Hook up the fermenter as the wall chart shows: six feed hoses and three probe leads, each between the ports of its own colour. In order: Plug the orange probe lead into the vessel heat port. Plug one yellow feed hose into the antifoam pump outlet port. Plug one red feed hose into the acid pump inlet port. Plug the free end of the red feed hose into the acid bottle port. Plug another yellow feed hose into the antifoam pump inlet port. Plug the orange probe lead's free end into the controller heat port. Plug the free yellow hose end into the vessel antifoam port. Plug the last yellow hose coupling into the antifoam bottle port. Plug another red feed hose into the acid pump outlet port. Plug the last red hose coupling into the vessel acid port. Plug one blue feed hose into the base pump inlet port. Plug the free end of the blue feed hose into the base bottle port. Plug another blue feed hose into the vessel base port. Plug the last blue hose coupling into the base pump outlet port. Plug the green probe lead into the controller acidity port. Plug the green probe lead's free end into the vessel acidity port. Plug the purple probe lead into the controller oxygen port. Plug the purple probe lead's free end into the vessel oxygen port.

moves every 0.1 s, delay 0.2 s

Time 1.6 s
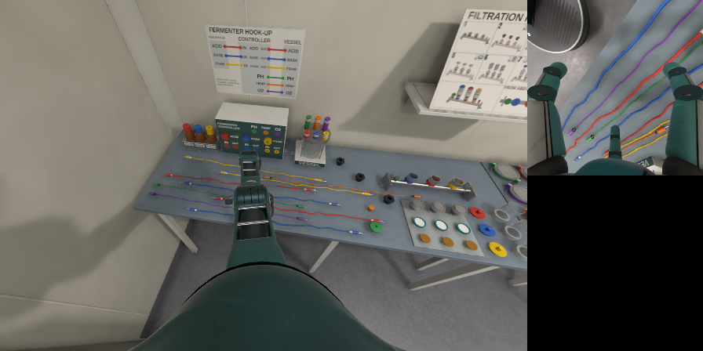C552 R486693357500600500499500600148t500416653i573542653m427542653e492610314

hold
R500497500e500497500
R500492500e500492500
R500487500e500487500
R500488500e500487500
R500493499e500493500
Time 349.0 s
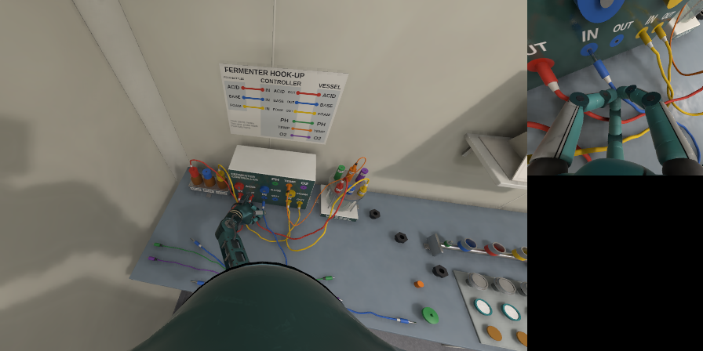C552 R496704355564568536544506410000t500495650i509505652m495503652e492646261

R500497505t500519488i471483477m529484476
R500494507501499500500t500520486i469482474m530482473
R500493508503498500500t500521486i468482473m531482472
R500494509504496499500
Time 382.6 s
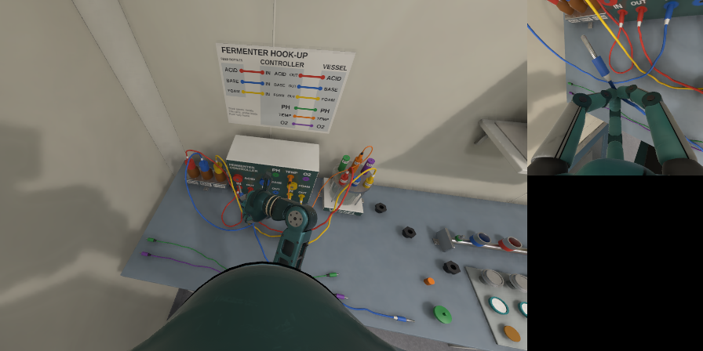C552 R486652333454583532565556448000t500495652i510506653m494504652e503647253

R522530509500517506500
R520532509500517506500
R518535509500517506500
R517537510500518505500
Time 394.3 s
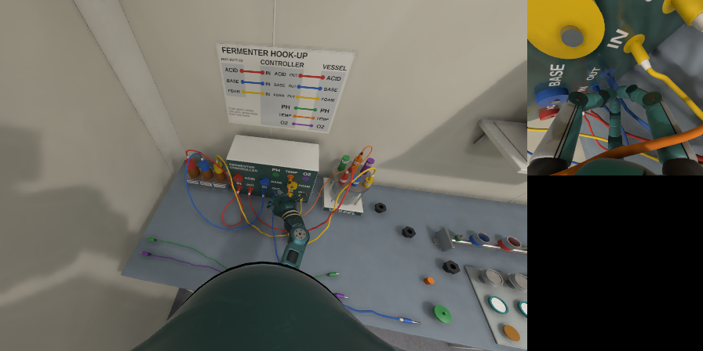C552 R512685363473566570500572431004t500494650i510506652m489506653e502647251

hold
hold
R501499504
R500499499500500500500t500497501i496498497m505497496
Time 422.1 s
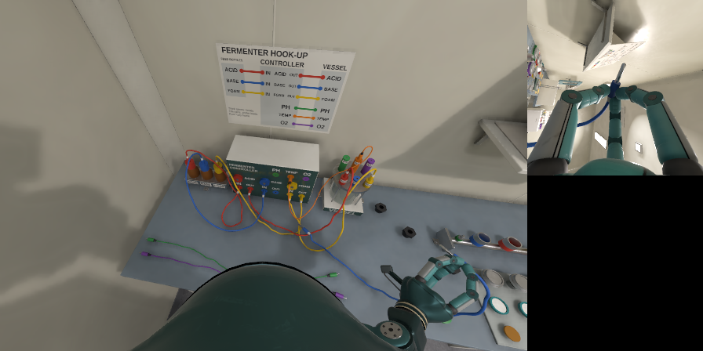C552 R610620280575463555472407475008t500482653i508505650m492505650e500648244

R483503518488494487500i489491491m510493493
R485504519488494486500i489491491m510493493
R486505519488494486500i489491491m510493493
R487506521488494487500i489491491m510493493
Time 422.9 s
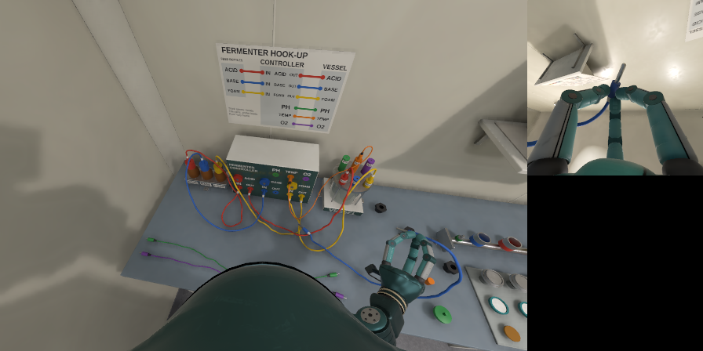C552 R596624298546463581438422499008t500482653i508505650m492505650e494648243

R494509527488493487500i489491491m510493493
R495509528488494487500i489491492m510493494
R496508529488493487500i489491492m510493494
R496507530489493487500i489491492m510493494
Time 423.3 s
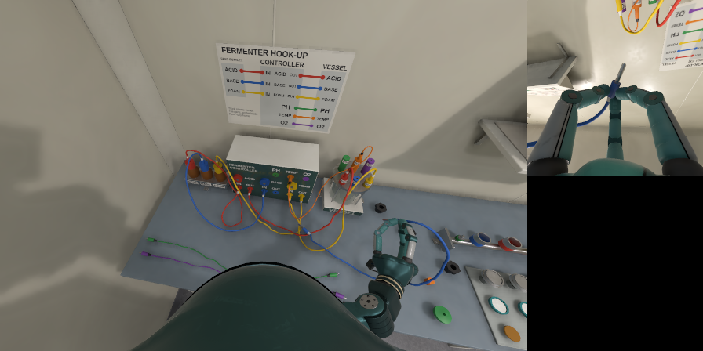C552 R592627308532469589425434505008t500482653i508505650m492505650e498648243

R497507531489493486500i489491491m510493493
R498506531488493486500i489491491m510493493
R499505531488493487500i489491491m510493493
R500504531489494487500i489491492m510493494
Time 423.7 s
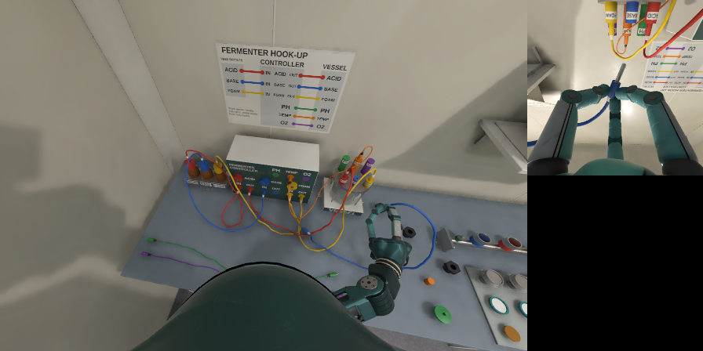C552 R590631321518481596413452506008t500482653i508505650m492505650e504648246

R500503530489494486500i489491492m510493494
R500502525491494488500i489490492m510493494
R501500521493496491500i489490491m510493493
R499499526496498495500i489490491m510493493
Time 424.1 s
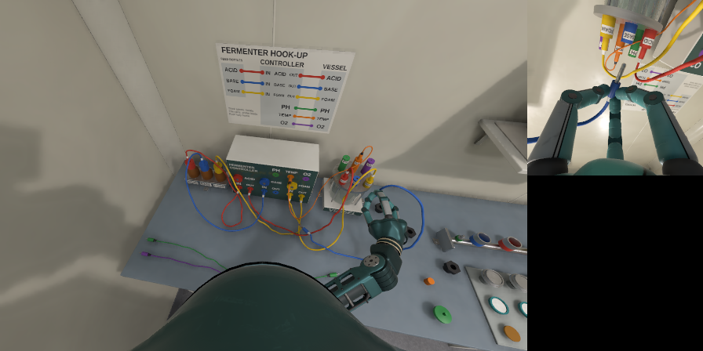C552 R589634337504497600403475503008t500482653i508505650m492505650e513646250

R496500533i489490491m510493493
R495500535i489490491m510493493
R495500533t500521489i488490490m511492492
R496500529t500519491i487493492m513493492
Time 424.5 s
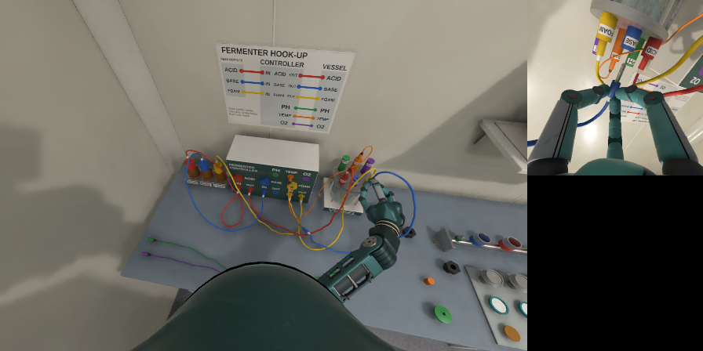C552 R589634349499504600401483500008t500482653i508505650m492505650e518645256

R497500523
R498499513
hold
hold
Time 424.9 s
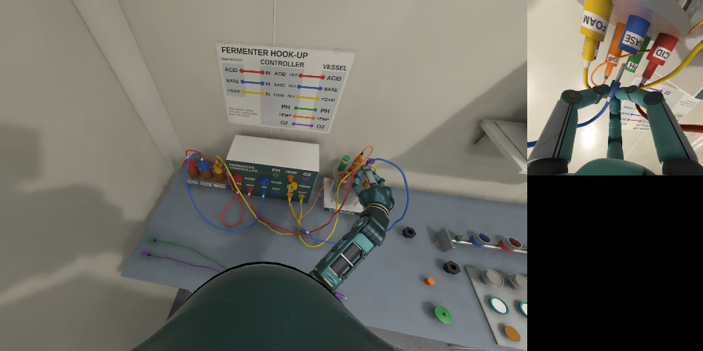C552 R587634360499504600401483500008t500482653i508505650m492505650e521643262

hold
hold
hold
hold
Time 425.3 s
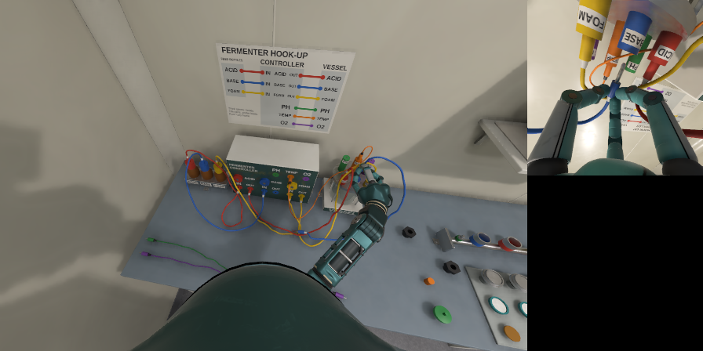C552 R587634363500504600401483500008t500482653i508505650m492505650e521643263

R501501500
hold
hold
hold
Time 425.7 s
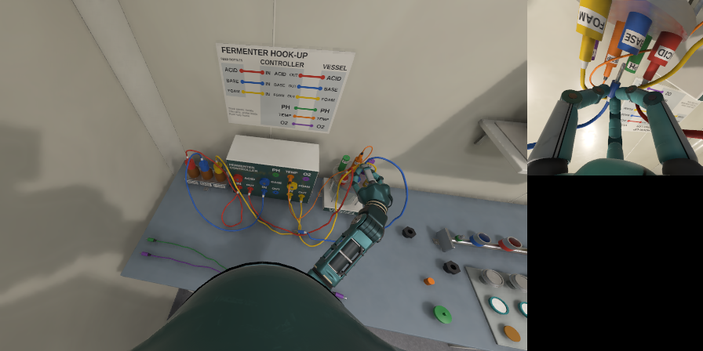C552 R587634363500504600401483500008t500482653i508505650m492505650e521643262

hold
hold
hold
hold
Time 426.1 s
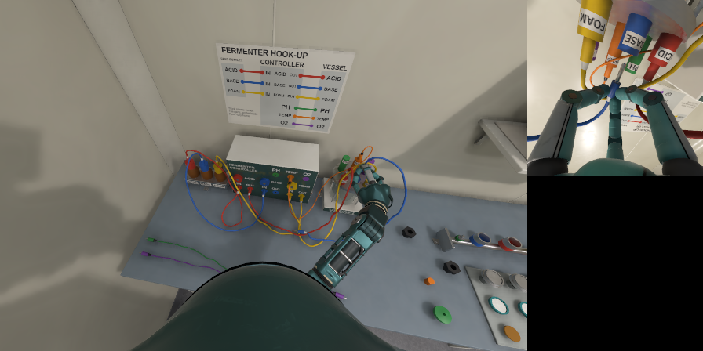C552 R587634363500504600401483500008t500482653i508505650m492505650e521643262

hold
hold
R500500500499500500500
R501502500497500500500
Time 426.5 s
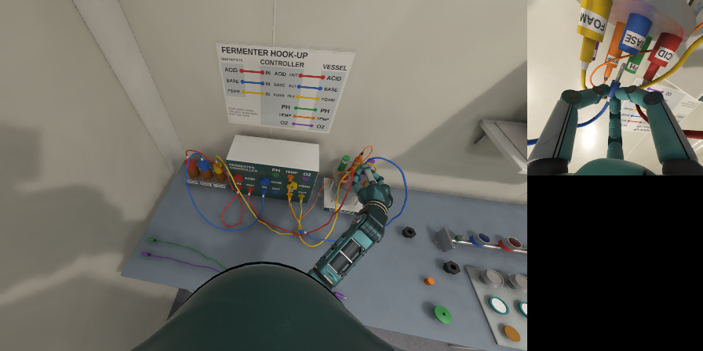C552 R587634363500504600401483500008t500482653i508505650m492505650e521643263

R502504500496500499500
R501505500
R500505500499500500500
R500505500
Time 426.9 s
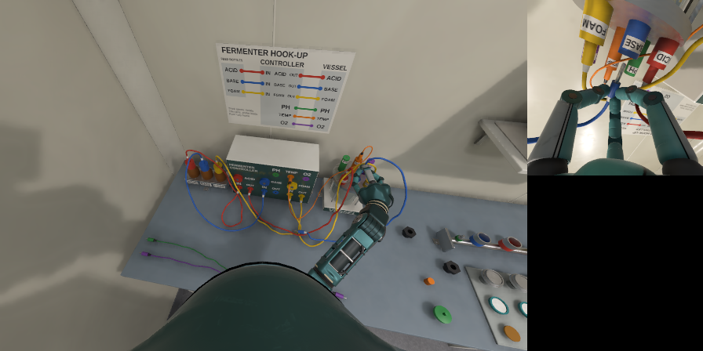C552 R587635362500508600401484501008t500482653i508505650m492505650e521643263

R500505500
R500505500
R500505500
R500503500
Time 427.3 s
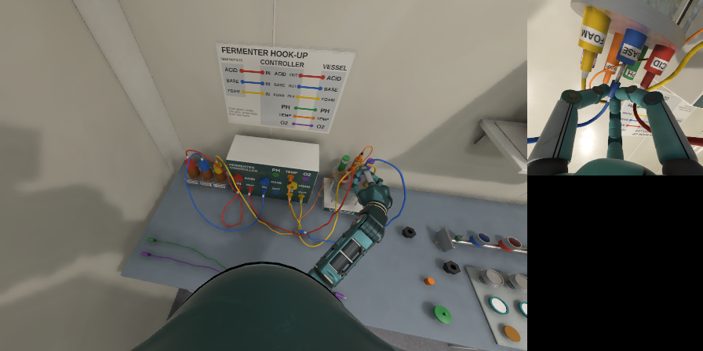C552 R587638362500508600401484501008t500482653i508505650m492505650e521643263

hold
hold
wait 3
R499499501
hold
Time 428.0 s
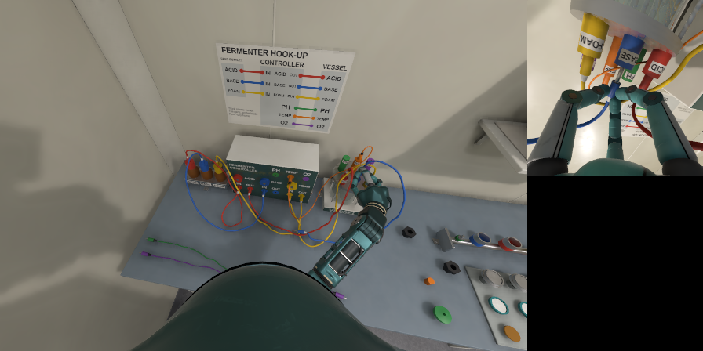C552 R587639362500508600401484501008t500482653i508505650m492505650e521643262

R500500500
hold
Rt500521490i485491490m515491490
R500503500t500522488i484490488m516491488
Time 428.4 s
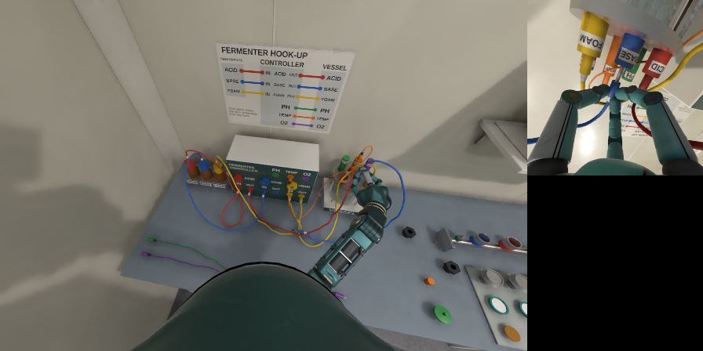C552 R587638362500508600401484501008t500482653i508505650m492505650e521643263

R500507500t500523488
R500509500
R499508501
R499508501t500525486i481489485m519489486
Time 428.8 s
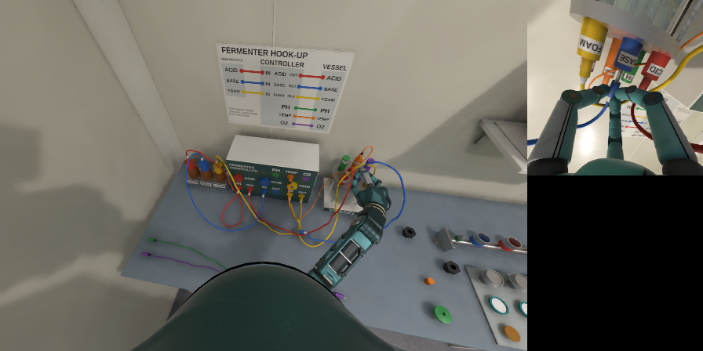C552 R587639362500508600401484501007t500482653i508505650m492504649e521643262

R500507501t500528484i478487482m522487483
Rt500530482i476486479m524486480
hold
hold
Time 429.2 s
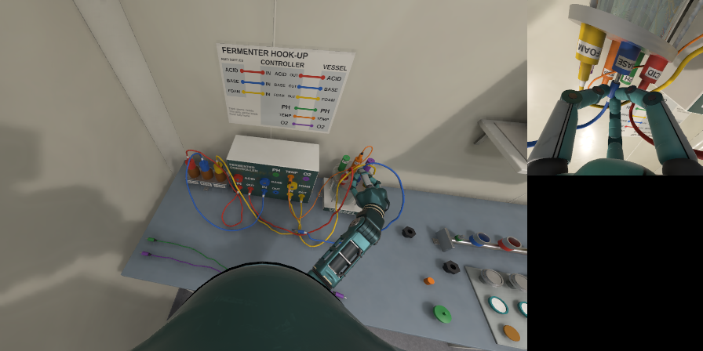C552 R587641363500507600401484501007t500482653i508505650m492504649e521643263

R500506500t500536475i469482470m530482471
R500511500t500538474i468481468m532481469
R500516500i468481467m532481468
R500519500t500538473
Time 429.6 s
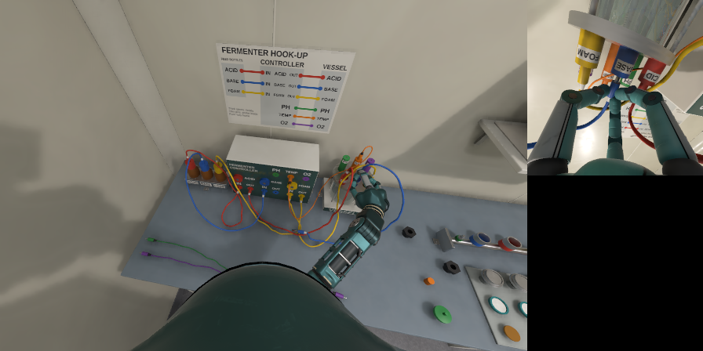C552 R587642363500508600401484501006t500482653i507504650m493504649e521643262

R501518501
R501518503496500501500
R500512503
R498508502
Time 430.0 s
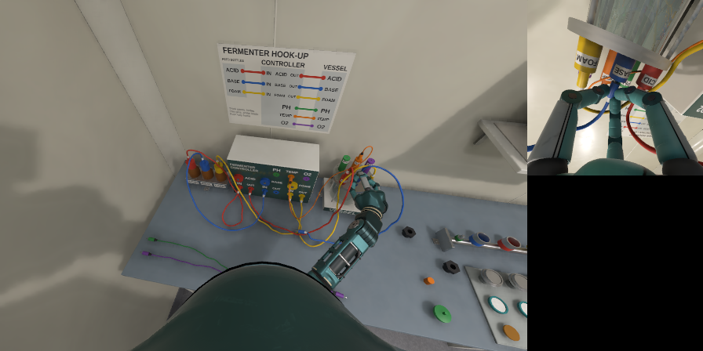C552 R588644363500506600401485501006t500482653i507504649m493504649e521643263

hold
hold
R499503501t500530482i474485477m526485478
R500498500t500511496i490494494m510494494
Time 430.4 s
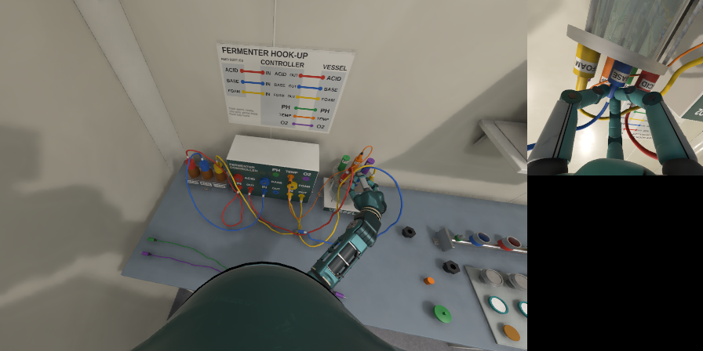C552 R587645363500507600401484501006t500482653i507504649m493504649e520643263

R500496500t500499500i501500500m499500500
R500495500t500499500i501501500m499501500
R500493499t500499499i502501500m498501500
R500492496t500499499i502501500m497502500
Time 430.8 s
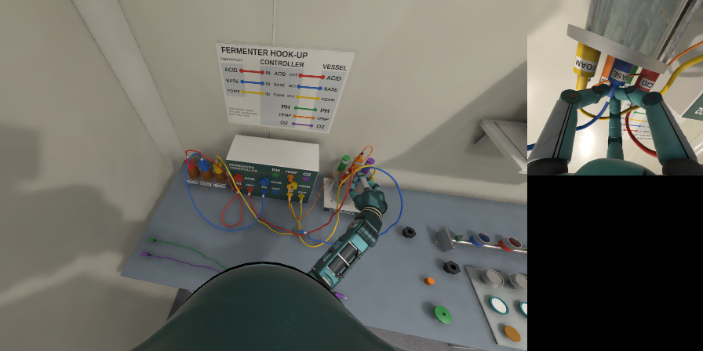C552 R587645362500509600401484501007t500481654i507504650m493504649e520643261

R500493490t500496499i507504500m493504501
R499494486i509505501m491505502
R499493484t500498500i509505502m492505503
R500492486m494504502
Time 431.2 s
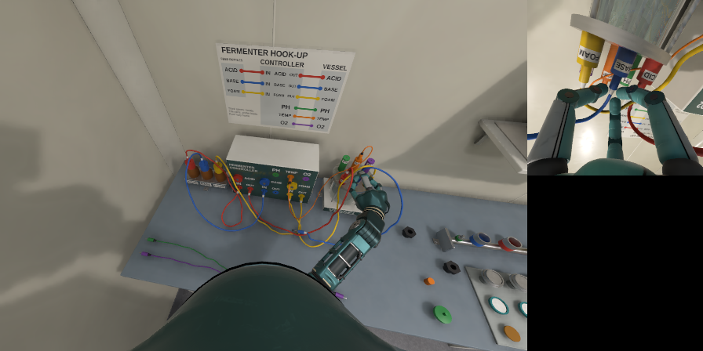C552 R587642360500508600401484501014t500478653i510506650m490506649e520643261

R500494492i503502502
Ri502501501m498501501
Rm499501501
hold
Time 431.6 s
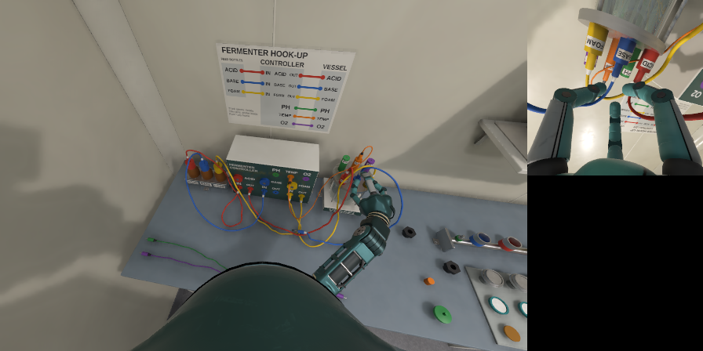C552 R587639354500508600401484501029t500476653i519511652m481511652e518644258

R500500498
R499499490
R499497482
R498495474
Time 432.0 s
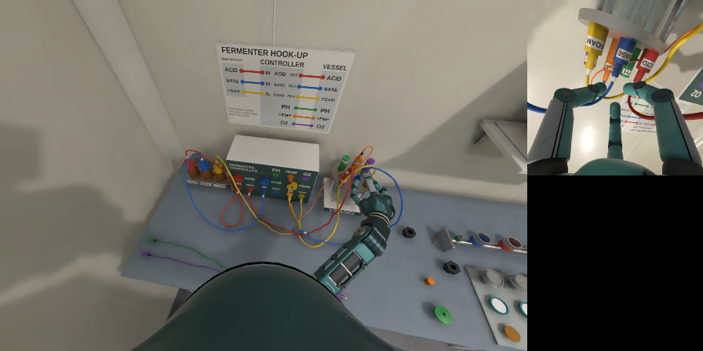C552 R587639354500508600401484501030t500476653i520512652m480512653e518644258

R497495468
R496495466
R496495466
R497495466
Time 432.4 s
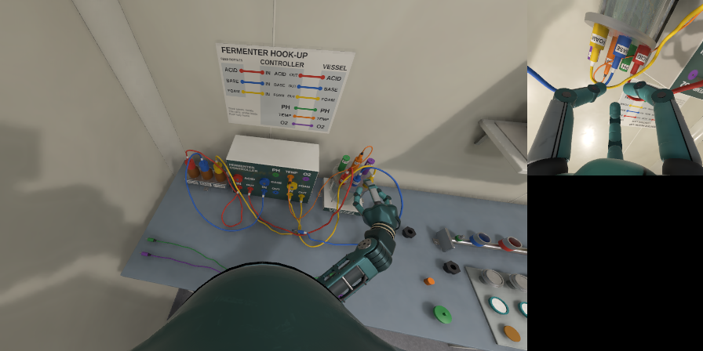C552 R586637343500509600401484502030t500476653i520512652m480512653e514646253

R497495467500500501500t500504500i498499500m503498500
R496497472501501503500t500505498i495497498m505497498
R496500478501503506500t500516492i481489490m519489489
R495503486501505510500t500502500i499499500m502499500
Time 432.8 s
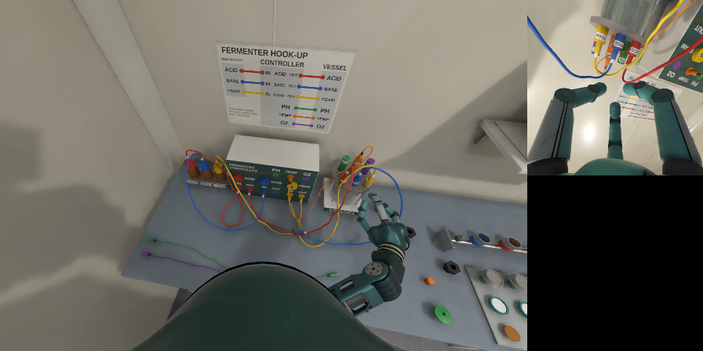C552 R585635328500509600401483502029t500477653i520511652m480511653e509647247

R495506493502507513500t500509496i490494494m511494494
R494508498502508515500t500494504i508505505m492505505
R493507499502508516500
R493508498502508517500
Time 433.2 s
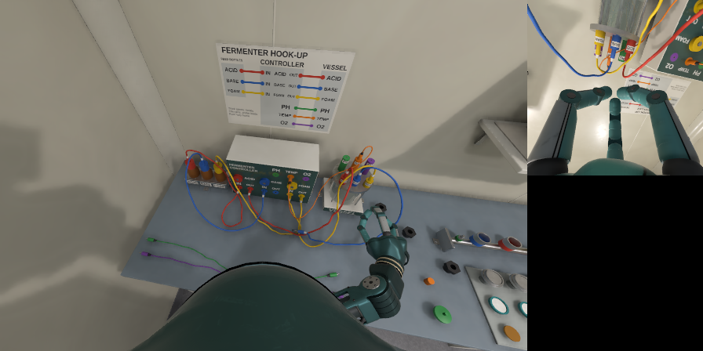C552 R583636321505507600404472507009t500486650i510506649m490506649e503648245

R493507498503509516500
R492507499503509516500
R491508499502508516500
R492508499502509516500
